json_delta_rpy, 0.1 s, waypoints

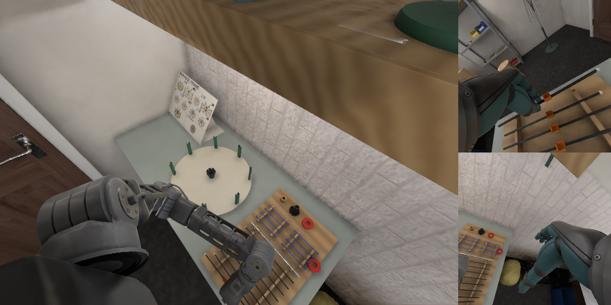R 361 -50 1301, 0 0 -100, 100 0 0, 96, tips 15 -12 123, 21 106 124, 4 106 125, -13 107 122. L 210 98 848, 1 0 -100, 93 36 1, 0, tips 15 -38 124, 23 -52 126, 6 -53 125, -10 -41 58. Base. Camera 190 69 1641, 25 58 -78, 92 -40 0

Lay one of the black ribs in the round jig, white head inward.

{"right": {"position": {"x": -0.3, "y": 0.5, "z": -1.0}}, "left": {"position": {"x": 2.8, "y": 41.0, "z": 28.0}, "rotation": {"roll": -1.4, "pitch": -0.4, "yaw": 13.0}, "thumb": {"thumb_x": 1.3, "thumb_y": -10.2, "thumb_z": -3.3}, "index": {"index_x": -1.3, "index_y": 6.2, "index_z": -2.9}, "middle": {"middle_x": -0.5, "middle_y": 4.5, "middle_z": -2.0}, "ring": {"ring_x": 0.0, "ring_y": -0.9, "ring_z": -1.7}}, "base": {"forward": -0.8, "left": 0.0, "turn_left": 0.0}}
